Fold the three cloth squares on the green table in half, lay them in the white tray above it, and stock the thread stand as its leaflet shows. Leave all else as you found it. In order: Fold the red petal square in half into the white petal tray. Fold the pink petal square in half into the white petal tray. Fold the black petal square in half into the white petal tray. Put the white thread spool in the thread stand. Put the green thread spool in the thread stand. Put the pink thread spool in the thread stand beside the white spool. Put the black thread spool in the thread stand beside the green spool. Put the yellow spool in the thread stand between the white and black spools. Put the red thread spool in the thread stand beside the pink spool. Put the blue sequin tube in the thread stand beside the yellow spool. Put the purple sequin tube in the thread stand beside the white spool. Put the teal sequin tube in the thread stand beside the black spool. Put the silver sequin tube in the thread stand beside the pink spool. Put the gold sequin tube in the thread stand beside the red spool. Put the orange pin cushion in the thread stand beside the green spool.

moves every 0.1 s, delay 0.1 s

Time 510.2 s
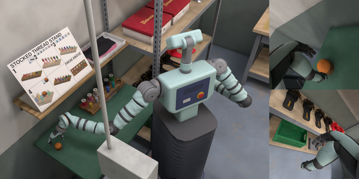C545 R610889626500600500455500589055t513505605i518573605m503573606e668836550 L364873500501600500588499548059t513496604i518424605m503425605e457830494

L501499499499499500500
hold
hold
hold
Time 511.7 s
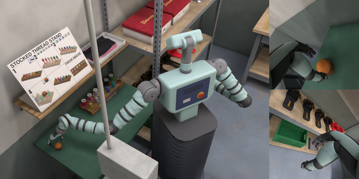C545 R610889626500600500455500589055t513505605i518573605m503573606e668836550 L364876499501600500588499548059t513496604i518424605m503425605e457830494

L501513501
L501509500
L501505500
L501502500
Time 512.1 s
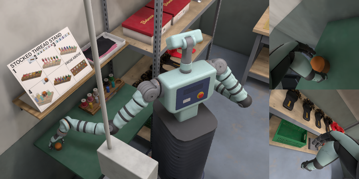C545 R610889626500600500455500589055t513505605i518573605m503573606e668836550 L364882500501600500587499548059t513496604i518424605m503425605e457831496

hold
hold
Lt500495500i500503500m500503500
Lt500493500i500505500m500505500
Lt500493500i500506500m500505500
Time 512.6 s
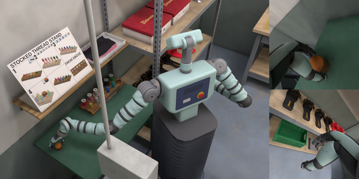C545 R610889626500600500455500589055t513505605i518573605m503573606e668836550 L364884499501600500587499548056t513494604i518426605m503426605e457832496

Lt500494500i500505500m500505500
Lt500495500i500505500m500505500
Li500505500m500505500
Lt499496500i500505500m500505500
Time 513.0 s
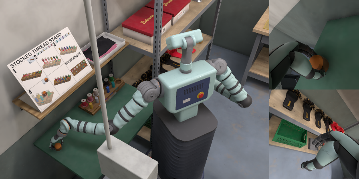C545 R610889626500600500455500589055t513505605i518573605m503573606e668836550 L364884499501600500587499548043t513488604i517432605m503432605e457832496

Lt500499500i500501500m500501500
Lt500493500i500503500m500501500
Lt501488498i500506499m500503499
Lt501486498i500508499m500504499
Lt501486498i500510499m500506499
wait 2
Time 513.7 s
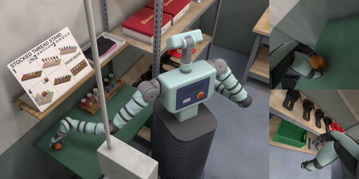C545 R610889626500600500455500589055t513505605i518573605m503573606e668836550 L364884499501600500587499548039t513486604i518434605m503434606e457832496

L501494501
L501490501
L502485502
L504480505500501500500
